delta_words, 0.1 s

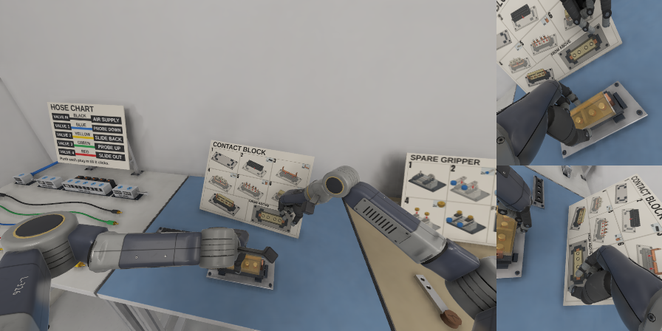R 134 475 439, 0 100 0, -73 0 69, 8, tips 15 30 125, 15 63 126, 7 44 74, -10 40 66, -21 39 59. L -21 527 333, 1 100 -1, -18 -1 -98, 32, tips 13 -14 124, 14 -76 126, 6 -45 63, -10 -43 56, -22 -42 51. Base. Camera 578, 0 52 86, 100 0 0

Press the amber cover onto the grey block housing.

R right 0 close 1t500500500i500500500m500500500r500500499l500500500 L up 6 tipaway 0 open 18t501512500i500486500m500502507r500503505l500502504 B500500500
